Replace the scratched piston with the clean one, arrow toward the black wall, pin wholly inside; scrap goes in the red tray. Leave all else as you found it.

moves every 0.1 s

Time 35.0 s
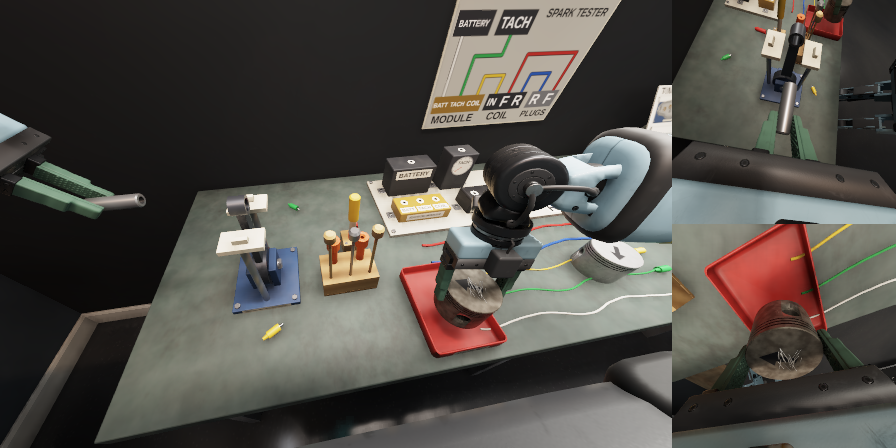C546 R556593295500597475600500499089e627534277 L415553310563577511517500401019e363515229 E491546

hold
hold
hold
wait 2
R499507500
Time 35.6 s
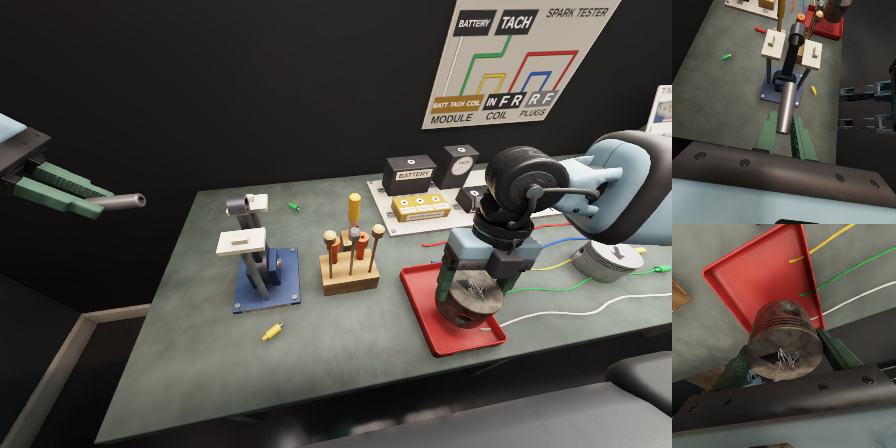C546 R557593295500597476600500499089e628534277 L415553310563577511517500401019e363515229 E491546

R499516499
R500523499
R500525500
R500520500
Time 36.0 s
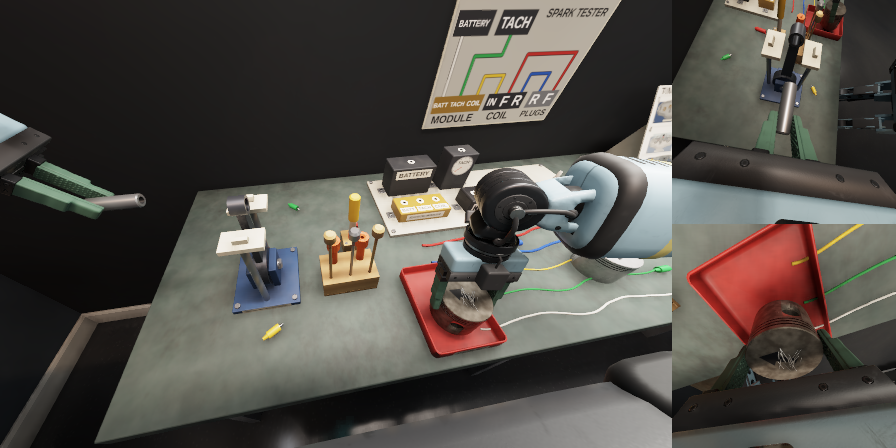C546 R556603295500597476600500499089e627538278 L415553310563577511517500401019e363515229 E491546

R500513500500499500521
hold
hold
hold
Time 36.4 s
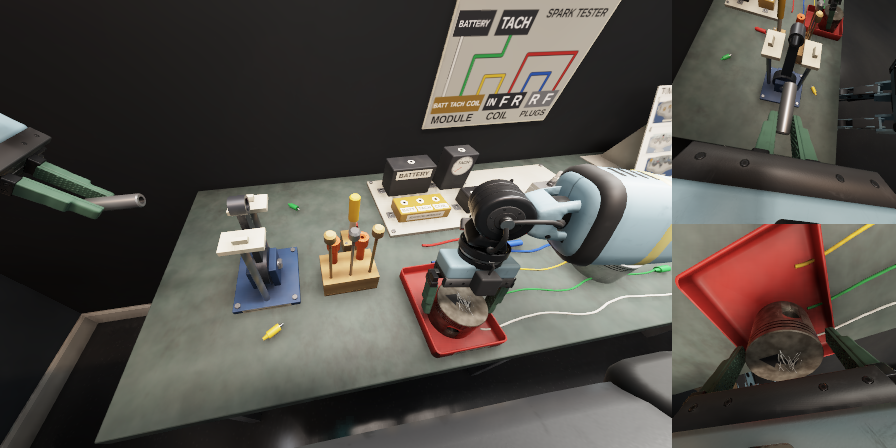C546 R556606295500597476600500500110e627539279 L415553310563577511517500401019e363515229 E491546

hold
hold
R500478501e500489499
R502456505500498500500e501482498
R507451516500491500500e498481499
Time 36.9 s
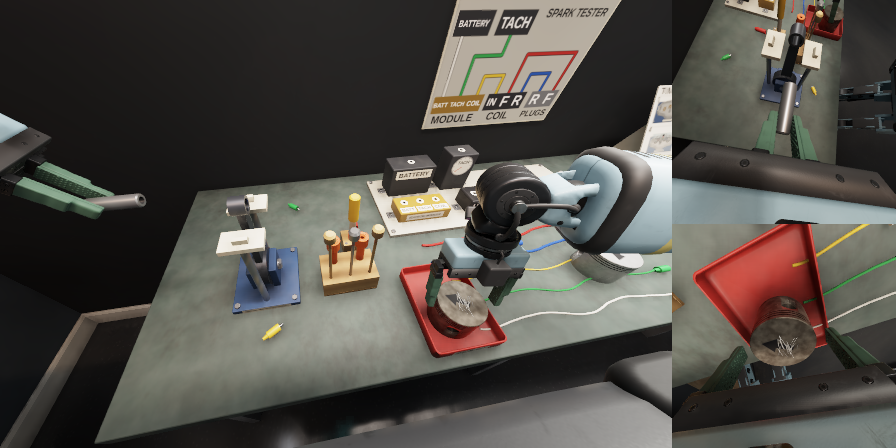C546 R557597296500597476600500501110e627535278 L415553310563577511517500401019e363515229 E491546

R514458526500485500500
R523464531500482500500
R531469531499481500500
R539476528499481500500
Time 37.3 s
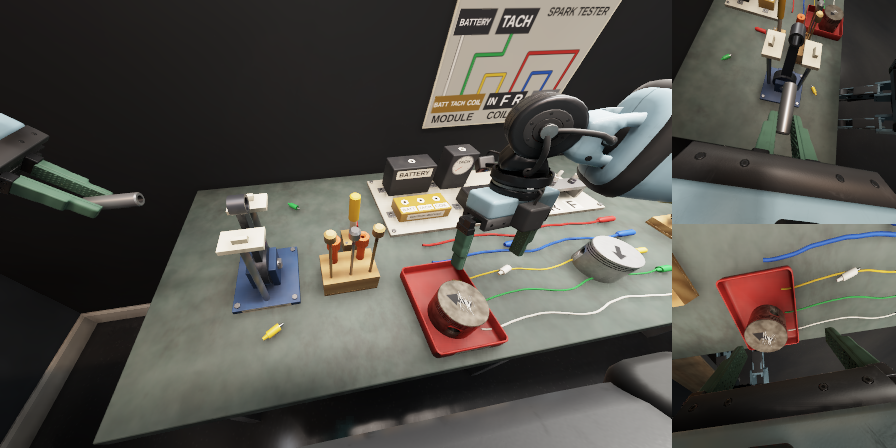C546 R566579309506597477596500526110e627529277 L415552310563577511517500401019e363514229 E491546

R545483525500481500500
R549489521500481500500e511500486
R552492518500482499500e512500484
R554495516500482499500e511502485
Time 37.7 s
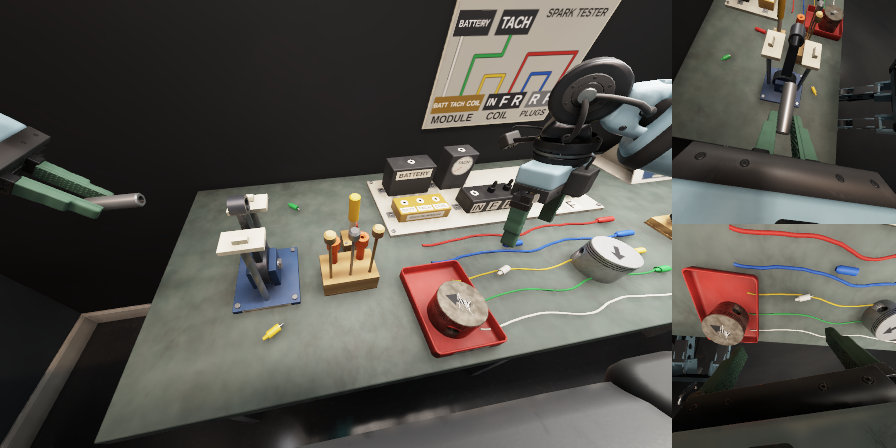C546 R587574319512597479585501553110e631530272 L415553310563577511517500401019e363515229 E491546

R553499515500481499500
R554500514500481500500
R555501512500481500500
R555503510501481500500
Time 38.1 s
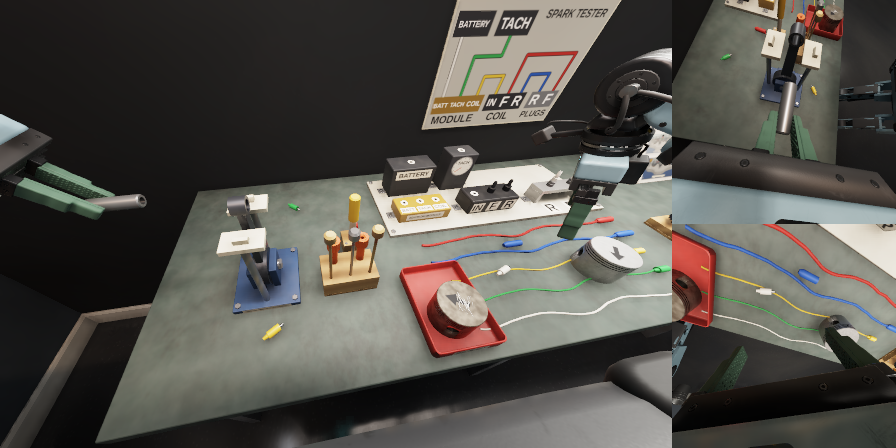C546 R611573325517597483566501575110e636533265 L415553310563577511517500401019e363515229 E491546

R554505508501481499500
R554509507500482499500
R553513505500482500500
R551520500501481500500
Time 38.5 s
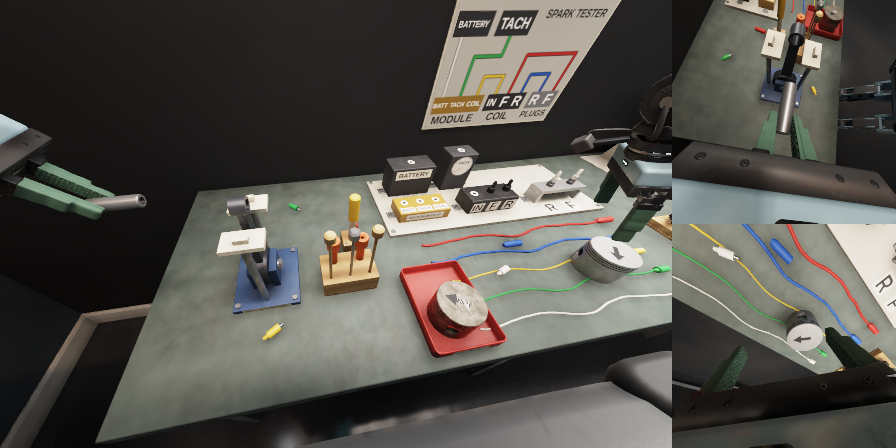C546 R634577328521597489543501590110e639536259 L415553310563577511517500401019e363515229 E491546

R548526496501481499500
R543532493500481499500
R535532491500483500500
R521522493501489500500
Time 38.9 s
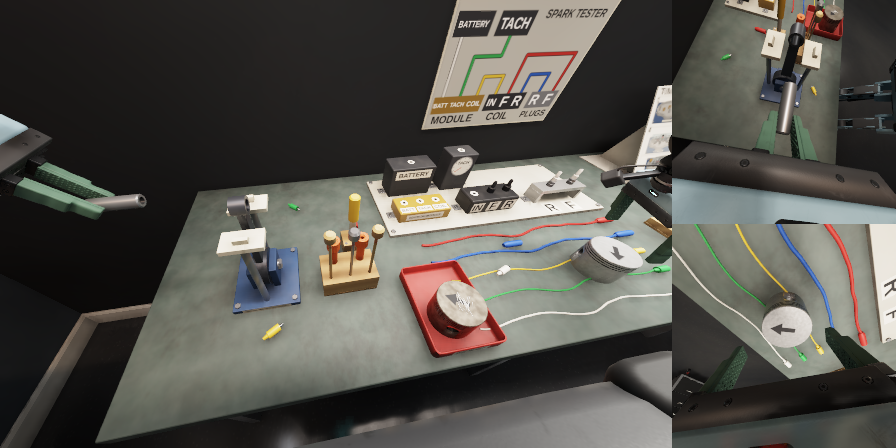C546 R653589325523597496516501599110e643540250 L415553310563577511517500401019e363515229 E491546

R508509497
hold
hold
hold
